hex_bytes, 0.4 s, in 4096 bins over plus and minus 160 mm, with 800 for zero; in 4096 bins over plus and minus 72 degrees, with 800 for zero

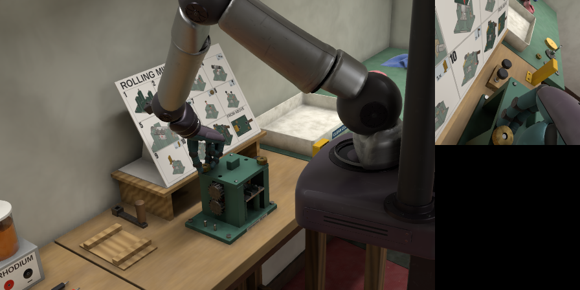R -73 642 1265, -1 100 1, 68 0 73, 18, tips 14 30 124, 24 63 126, 6 62 125, -10 43 56, -22 42 51. Camera 798, -3 42 91, 100 6 0

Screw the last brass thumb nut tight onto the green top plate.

8018028047FA800D56F7D800800800800800800800800800800800800800800800
